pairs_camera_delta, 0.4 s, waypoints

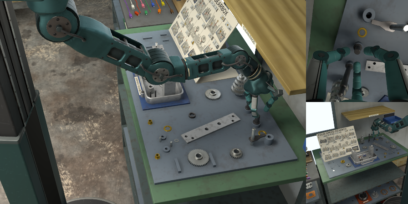R 372 26 1456, 16 78 60, -99 17 4, 35, tips 0 -26 152, 22 13 153, -23 13 153. Base. Camera 1941, -1 -75 -66

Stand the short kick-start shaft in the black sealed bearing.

position x=+0 y=+2 z=+2 rotation rx=+0.2 ry=+0.4 rz=-0.3 grip=-1 thumb thumb_x=+0 thumb_y=+1 thumb_z=+0 index index_x=-1 index_y=-1 index_z=+0 middle middle_x=+0 middle_y=+0 middle_z=+0 | base forward=+0 left=+0 turn_left=+0.0
